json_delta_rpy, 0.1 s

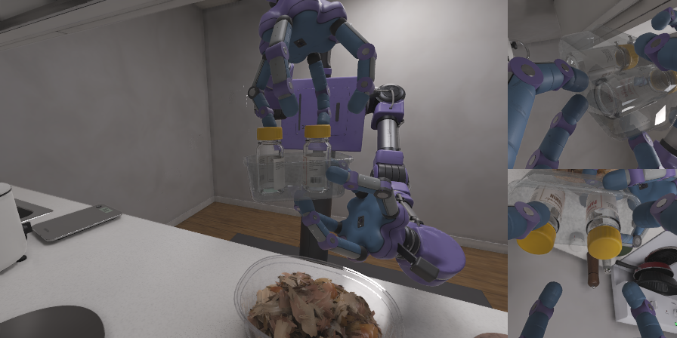R 784 -8 372, 28 17 -94, 25 94 25, 112, tips 0 -67 179, 65 0 179, 0 65 179, -65 0 179. L 788 -3 245, 31 -81 50, 53 58 61, 67, tips 0 67 179, 19 0 173, 0 -20 173, -62 -3 179. Camera 1155 16 380, -93 -28 -25, -29 96 -1

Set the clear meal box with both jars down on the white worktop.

{"right": {"position": {"x": 3.3, "y": -13.7, "z": -2.9}, "rotation": {"roll": 0.6, "pitch": 1.4, "yaw": -1.8}, "grip": 0.78}, "left": {"grip": 0.26}}
